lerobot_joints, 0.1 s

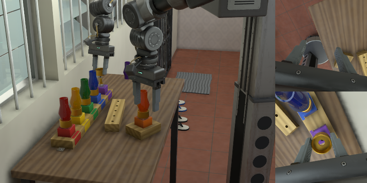R joints 69 37 -99 89 -55 -16 84, 529 -236 940, 13 16 -98, 80 -60 0, 43. L joints 88 55 -115 118 -67 -13 7, 409 369 1030, 0 0 -100, 60 -80 0, 67. Torso joints 945. Base. Camera 579 1465 1511, -12 -92 -37, -99 13 -1
{"right_j1.pos": 69.0, "right_j2.pos": 36.5, "right_j3.pos": -99.2, "right_j4.pos": 89.3, "right_j5.pos": -55.3, "right_j6.pos": -15.9, "right_j7.pos": 84.3, "right_grip.pos": 39, "left_j1.pos": 88.3, "left_j2.pos": 55.4, "left_j3.pos": -114.6, "left_j4.pos": 117.6, "left_j5.pos": -67.3, "left_j6.pos": -12.5, "left_j7.pos": 6.8, "left_grip.pos": 61, "t1.pos": 944.6, "forward.pos": 0.0, "left.pos": 0.0, "turn_left.pos": 0.0}

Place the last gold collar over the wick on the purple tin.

{"right_j1.pos": 67.7, "right_j2.pos": 35.8, "right_j3.pos": -99.4, "right_j4.pos": 86.9, "right_j5.pos": -54.1, "right_j6.pos": -15.3, "right_j7.pos": 82.6, "right_grip.pos": 32, "left_j1.pos": 88.3, "left_j2.pos": 55.4, "left_j3.pos": -114.5, "left_j4.pos": 117.6, "left_j5.pos": -67.3, "left_j6.pos": -12.5, "left_j7.pos": 6.8, "left_grip.pos": 61, "t1.pos": 944.5, "forward.pos": 0.0, "left.pos": 0.0, "turn_left.pos": 0.0}
